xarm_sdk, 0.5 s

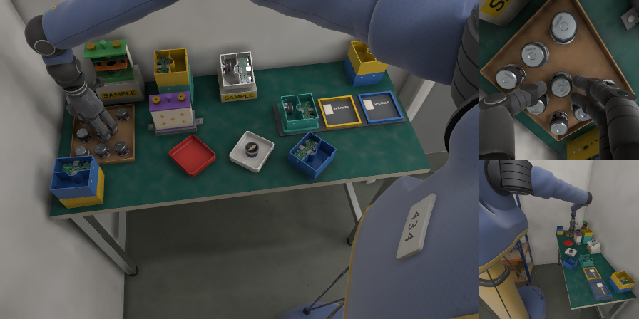R 901 -417 41, 0 -1 -100, -95 32 0, 40, tips 0 -32 177, 15 30 178, -15 30 178. Base. Camera 286 126 980, 15 -50 -85, -96 -27 -1
arm.set_servo_cartesian([901.0, -417.4, 41.0, -179.7, -0.4, -108.9])
arm.set_gripper_position(223)
arm.move_thumb(0.0, -32.2, 176.7)
arm.move_index(15.2, 30.2, 178.3)
arm.move_middle(-15.2, 30.4, 178.2)
base.move(0.0, 0.0, 0.0)

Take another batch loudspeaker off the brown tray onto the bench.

arm.set_servo_cartesian([900.5, -418.2, 38.2, -179.5, -0.1, -108.9])
arm.set_gripper_position(172)
arm.move_thumb(0.0, -27.2, 176.7)
arm.move_index(15.2, 25.2, 178.3)
arm.move_middle(-15.2, 25.4, 178.2)
